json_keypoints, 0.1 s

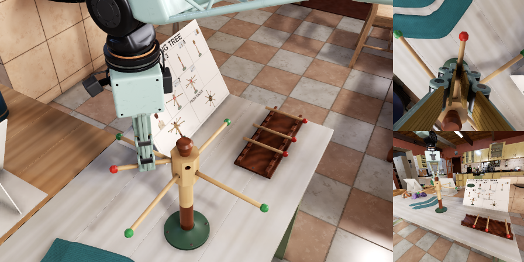R 1020 -9 287, 0 0 -100, 69 -72 0, 8. Camera 653 400 856, 38 -63 -67, -86 -51 0
{"arm": {"points": [1019.5, -9.2, 407.0, 1010.0, 1.1, 287.0, 1029.3, -19.1, 287.0]}}

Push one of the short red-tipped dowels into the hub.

{"arm": {"points": [1019.7, -10.3, 407.0, 1004.4, 6.2, 287.0, 1035.4, -26.4, 287.0]}}
